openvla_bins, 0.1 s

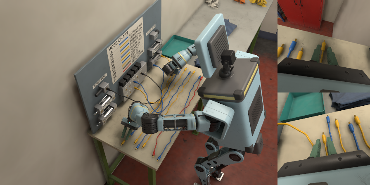R 303 -184 2165, 39 -5 92, 88 31 -36, 22. L -92 298 1735, -36 93 3, -85 -34 39, 22. Base. Camera 1489, -6 -69 -72

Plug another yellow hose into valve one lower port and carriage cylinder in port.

130 129 134 128 128 128 50 127 134 130 128 127 127 51 128 128 128
